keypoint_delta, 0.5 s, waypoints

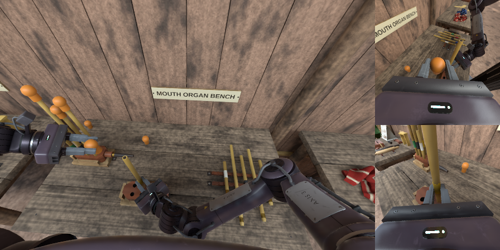R -187 606 217, -66 37 65, 70 0 72, 15. L -306 407 263, 85 47 23, 27 -1 -96, 36. Base. Camera 732, 0 76 65, 100 0 0

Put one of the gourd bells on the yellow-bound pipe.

R502500498491502490512502511 L503497500492498530512498461 B500500500
